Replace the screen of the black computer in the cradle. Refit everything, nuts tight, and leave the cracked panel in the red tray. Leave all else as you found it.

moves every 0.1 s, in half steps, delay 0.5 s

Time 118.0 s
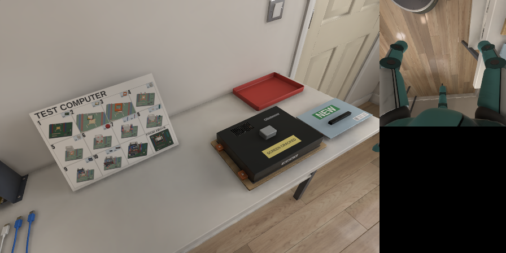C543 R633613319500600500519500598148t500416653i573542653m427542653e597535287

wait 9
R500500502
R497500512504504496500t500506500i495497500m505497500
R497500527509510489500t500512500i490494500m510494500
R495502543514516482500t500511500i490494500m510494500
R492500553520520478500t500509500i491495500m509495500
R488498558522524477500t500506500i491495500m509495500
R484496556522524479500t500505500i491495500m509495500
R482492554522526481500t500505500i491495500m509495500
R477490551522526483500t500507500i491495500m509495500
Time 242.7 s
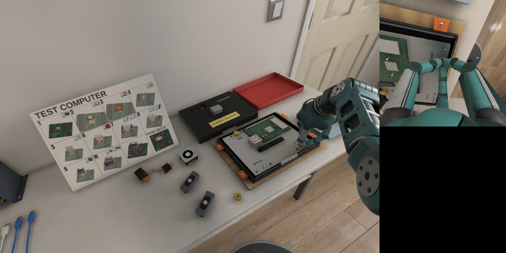C543 R585630358501600500521500402005t500489652i508505651m490506652e564562280

R498512502497382503500
R496512499498382502500
R496512499497410503500i504502503m502499499
R496512499497456503500t500501500
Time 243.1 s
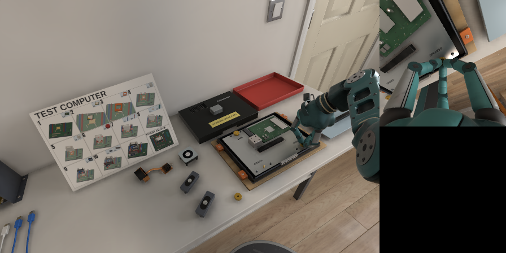C543 R585630358502600500579499439005t500489652i508505651m490506653e569561290

Ri505503504
hold
R497512497500498502500
R497506497t500494499i511506503m497502498
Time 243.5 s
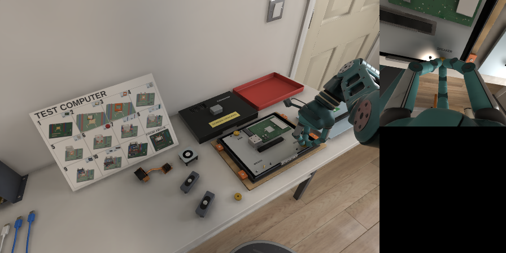C543 R585630358501600501596498526005t500489653i508505652m490506653e575558303

R497496497t500487499i518510503m491505498
R498492500498524502500i519511503m490506500
R498494502500564502500t500494500i515509501m493504501
R498498500500592500500i500500498
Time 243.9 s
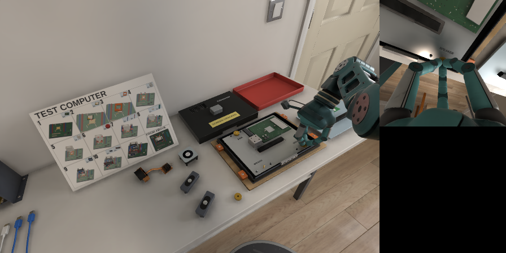C543 R585629358501600501593499536004t500489653i508504652m490506653e575556306

R498498498502602500500t500501500i494497498
R500498498502602500500
R498500500502602500500
R498500502500602500500i498499500
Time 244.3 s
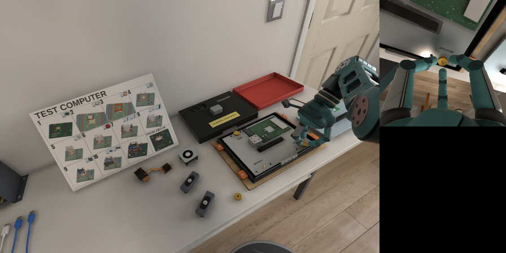C543 R585629358501600500595499530027t500478652i521512654m484509651e575557305

R500502500500602500500
R500506500502576500500
R498516500502536500500
R500520500
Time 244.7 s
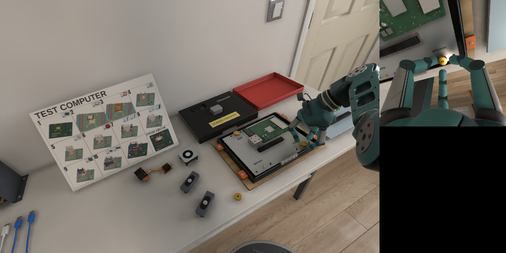C543 R585628358500600500592499462029t500478652i521512653m481511652e571560294

R500518500
hold
R500504500
hold
